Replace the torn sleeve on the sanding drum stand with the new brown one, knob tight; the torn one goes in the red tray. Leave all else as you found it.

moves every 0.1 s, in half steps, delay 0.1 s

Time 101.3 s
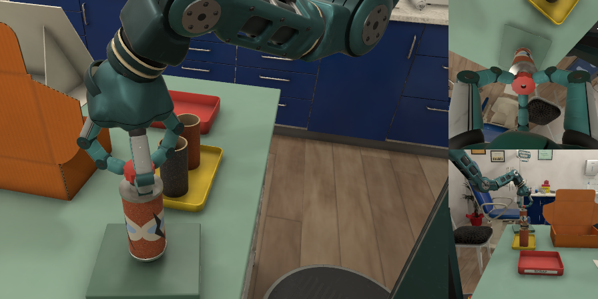C535 R475575343501600500600499492033t500475636i522513636m479512635e544531378

R499500502499432502500t500502499i498498499m502499499
R499500502499472502500t500499500i501500500m500500499
R500500500500496500500t500498500i501501500m499501500
R500500500500512500500
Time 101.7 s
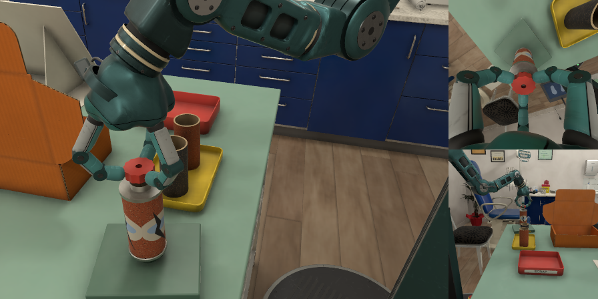C535 R475575343500600500594500533036t500474636i523513636m478513635e545534383

R500500500501550498500t500499499i501500499
R502502501501588498500
R500500500500606500500m500500499
R500500500500610500500
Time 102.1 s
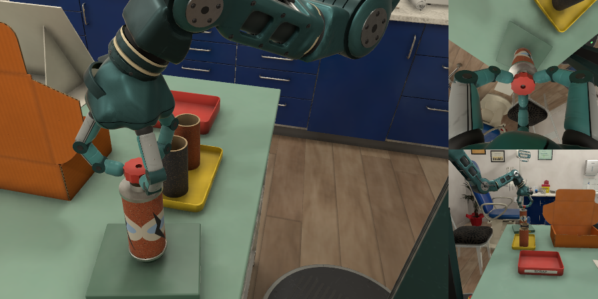C535 R475575343501600500599499489038t500473635i524514636m477513636e545532380

R498498499502610501500
R498500499502610501500
R498500499500610500500
R500498500500604500500t500500502i498499501m501500502
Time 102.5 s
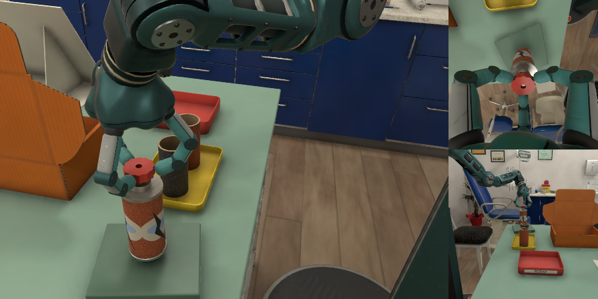C535 R475575343500600500559500419038t500473635i524514636m477513635e538523371

R499496502502568501500t500501501i499499500m500500501
R500498500501520498500t500504499i495497498m505497499
R500500500498460499500t500507496i491495495m508495495
R500500500498412499500t500504498i495497497m504497497
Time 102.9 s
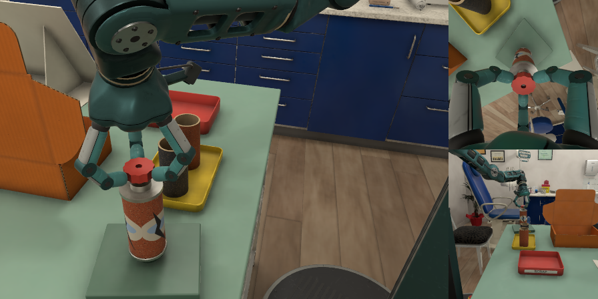C535 R475575343500600500528500404035t500474636i523513636m478513636e531513367

R500500500500392500500i494497497m504498498
R500498500502388501500t500504499i494496497m505497498
R502498501499388502500t500505498i492496496m506497497
R502500501499388502500t500506497i491495495m507496496
